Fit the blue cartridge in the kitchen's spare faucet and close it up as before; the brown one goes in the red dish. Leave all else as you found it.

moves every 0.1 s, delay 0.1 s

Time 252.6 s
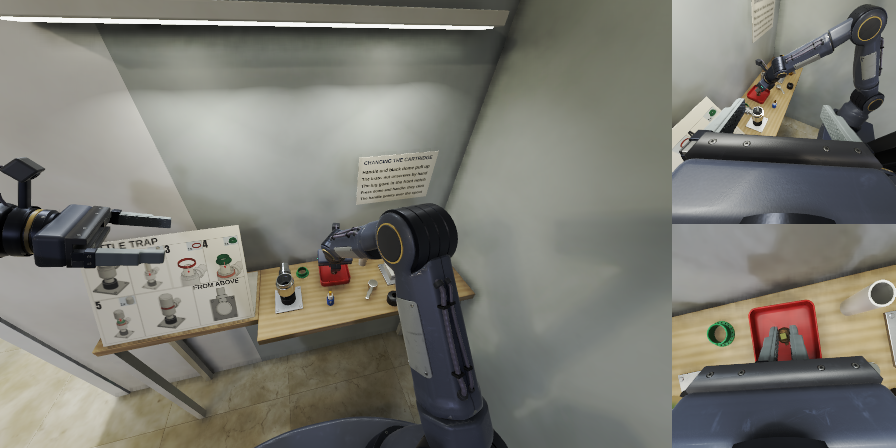C538 R498660391495588547600500509015e530555313 L426566324582542539548488413110e420539234

hold
hold
R501500499500500500525
hold
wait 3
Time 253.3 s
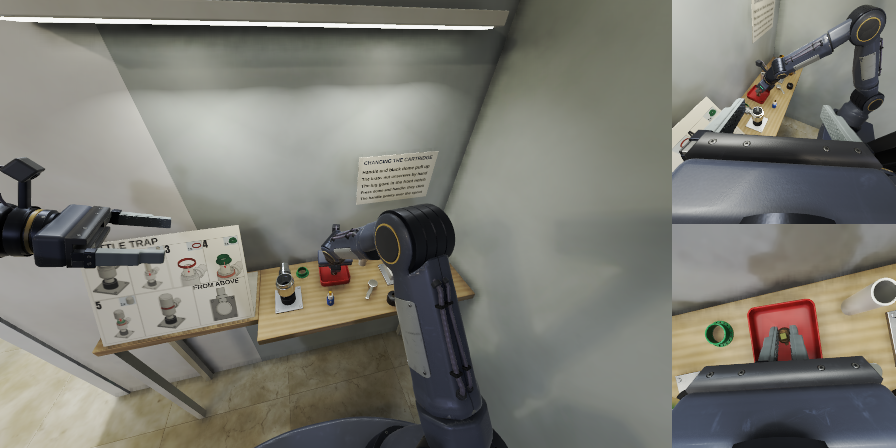C538 R498660392495588548600500509016e530556313 L426566324582542539548488413110e420539234

hold
R500497500
R500489500
R500479498499499500500
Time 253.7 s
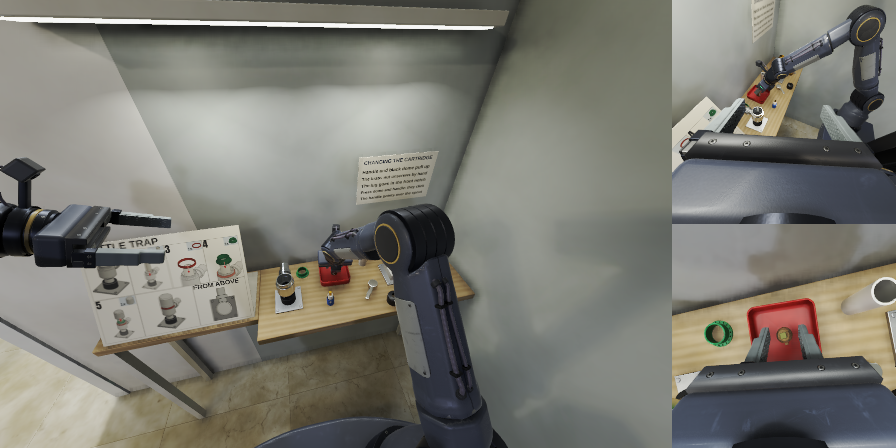C538 R498660392495588547600500509040e530556313 L426566324582542539548488413110e420539234

R500470493497498500500
R500467486495496499500
R499479477491492498500
R497495470488490497500
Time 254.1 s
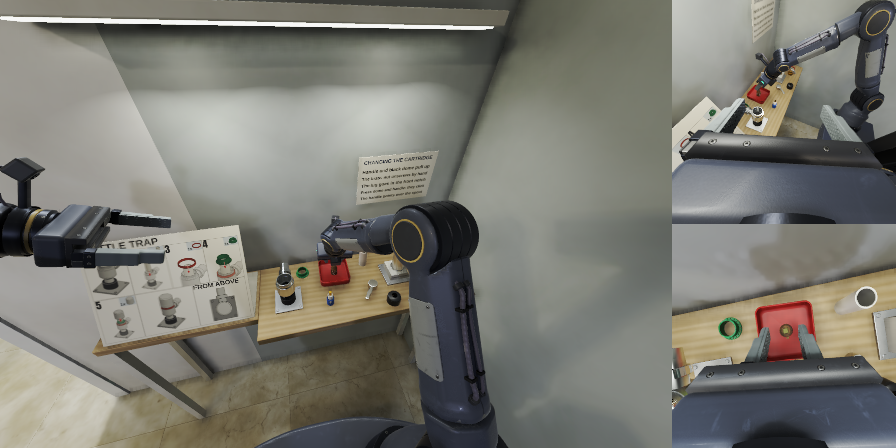C538 R498651390495589545599500511040e536552309 L426566324582542539548488413110e420539234

R497504467486489497500
R497505466486489497500
R498504465486489496500
R498504465486489495500
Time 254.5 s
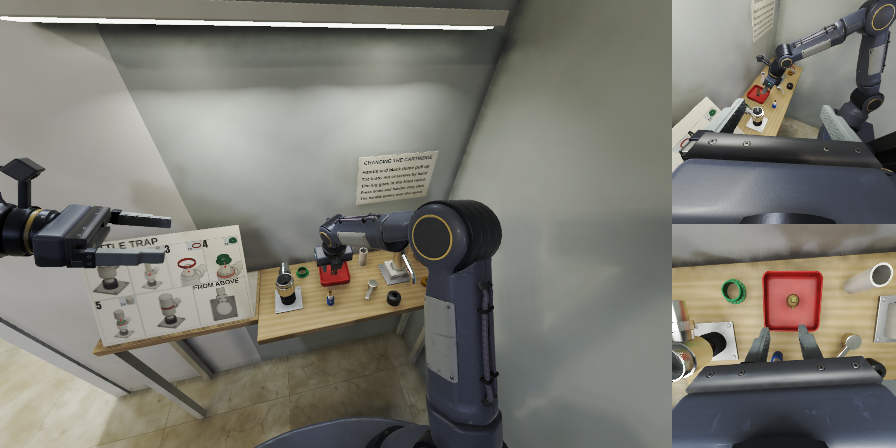C538 R497649376493596526596499527040e542551309 L426566324582542539548488413110e420539234

R498504467486489495500
R498503470488490496500
R499502477490493497500
R500501483493495498500
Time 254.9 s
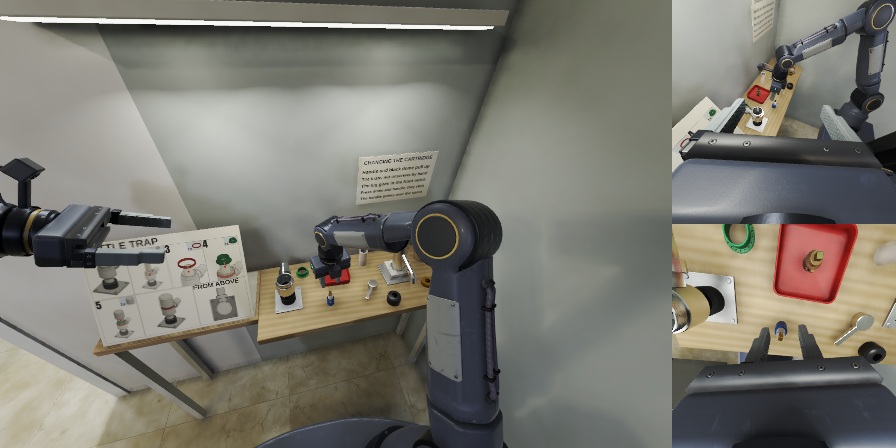C538 R495651363498600506591500542040e543551310 L426566324582542539548488413110e420539234

hold
R501500496499499499500
hold
hold
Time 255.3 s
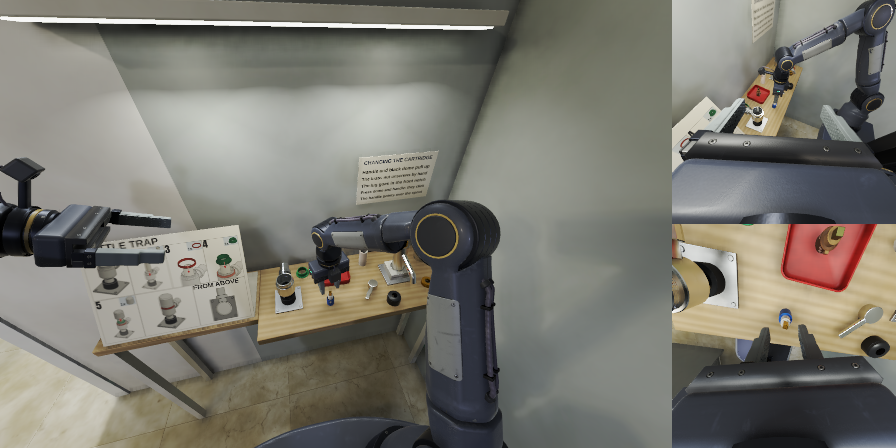C538 R495651359499600500589501546040e542552311 L426566324582542539548488413110e420539234

hold
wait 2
R501508500
R502517500
R503523500
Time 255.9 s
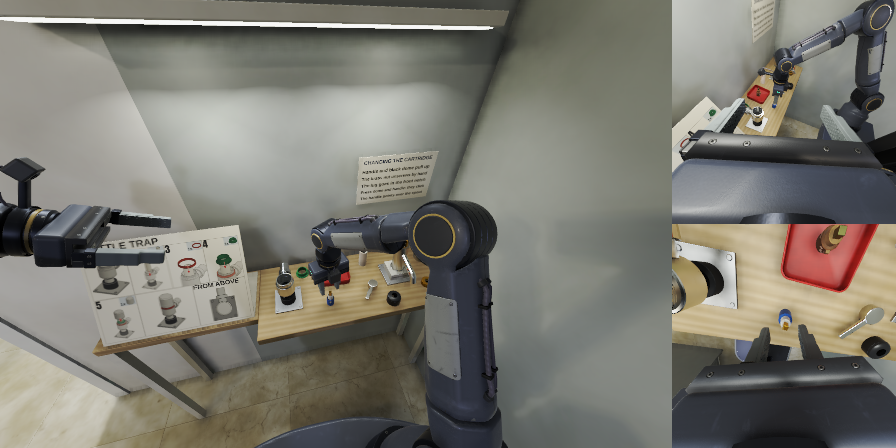C538 R495654359500600500589500546040e542552311 L426566324582542539548488413110e420539234

R502521500
R502516499
R501510499
R501504499
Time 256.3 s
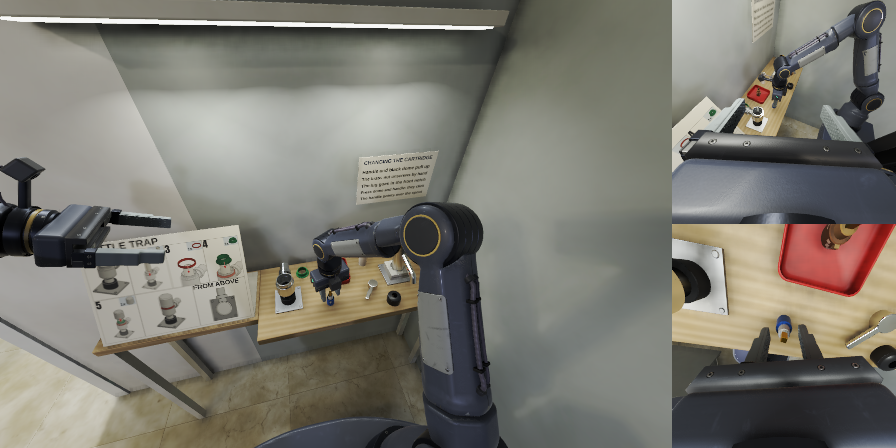C538 R496662359500600500589500546040e540555314 L426566324582542539548488413110e420539234

hold
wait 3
R501500500500500500460
hold
hold
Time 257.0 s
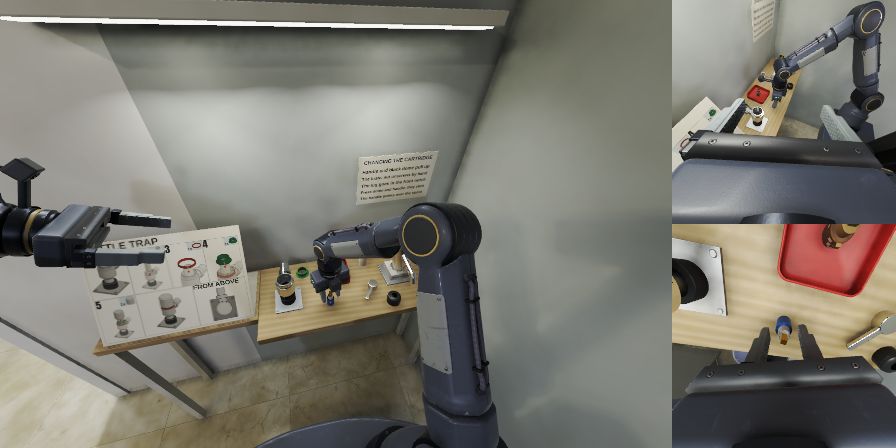C538 R496663359500600500589500546040e540556315 L426566324582542539548488413110e420539234

R500499499
hold
hold
R501499499
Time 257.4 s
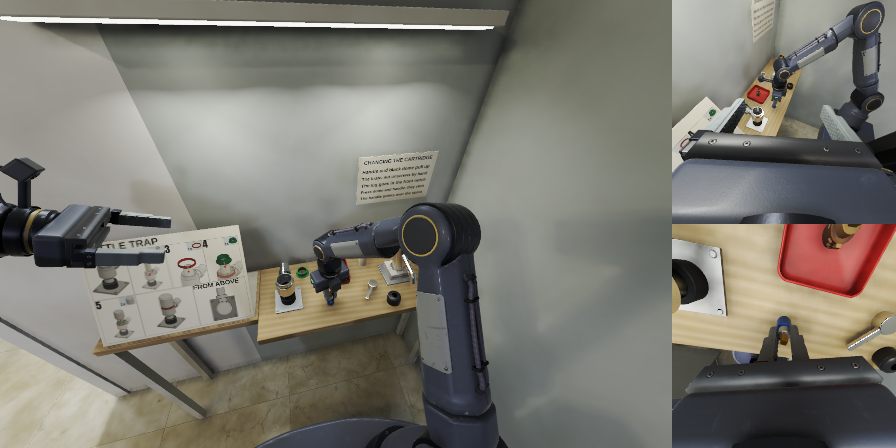C538 R496663359500600500589500546016e540556315 L426566324582542539548488413110e420539234

hold
R501493499
R501483499
R507472503
